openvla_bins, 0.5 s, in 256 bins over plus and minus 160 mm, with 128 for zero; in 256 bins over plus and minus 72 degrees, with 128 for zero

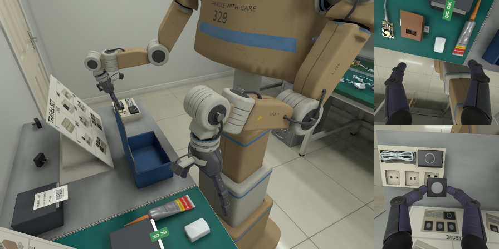R -337 -97 1095, 23 72 66, 44 53 -73, 37, tips 0 -26 146, 0 27 146. L 39 162 549, 2 83 56, -65 -42 64, 126, tips 0 75 146, 0 -74 147. Base. Camera 1480, -1 -83 -56

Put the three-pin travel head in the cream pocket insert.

128 128 144 127 134 122 45 128 128 128 128 128 128 128 128 128 128 128 128 255 128 128 128 128 128 128 128 128 128
